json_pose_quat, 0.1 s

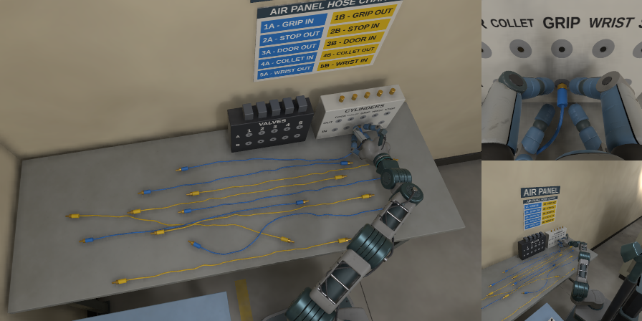R 694 -337 57, 90 -14 -40, -39 -65 -65, 35, tips 0 -27 157, 27 0 158, 0 27 157, -27 0 157. Base. Camera 176 332 1226, 43 -16 -89, -33 -94 1
{"arm": {"position": [0.694, -0.337, 0.057], "rotation": [0.172, -0.746, 0.381, -0.519], "gripper": 0.035, "thumb": [0.000, -0.027, 0.157], "index": [0.027, 0.000, 0.158], "middle": [0.000, 0.027, 0.157], "ring": [-0.027, 0.000, 0.157]}, "base": [0.000, 0.000, 0.000]}

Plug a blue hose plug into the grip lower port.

{"arm": {"rotation": [0.172, -0.746, 0.381, -0.518], "gripper": 0.026, "thumb": [0.000, -0.022, 0.157], "index": [0.021, 0.000, 0.158], "middle": [0.000, 0.023, 0.157], "ring": [-0.024, 0.000, 0.157]}}
